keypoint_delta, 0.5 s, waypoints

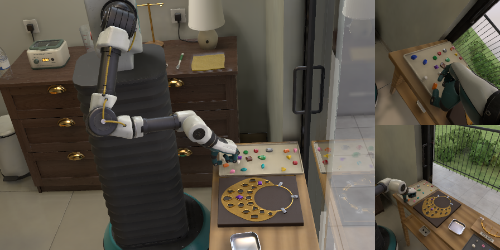R 32 1071 1373, 0 100 0, 95 0 32, 12, tips 18 28 107, 17 66 108, 6 43 74, -10 40 66, -22 40 59. Base. Camera 1086, -6 54 84, 99 10 0

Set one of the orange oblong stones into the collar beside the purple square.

R500510499504500504496500500t500503500i500497500m500500500r500500500l500500500 B501500500
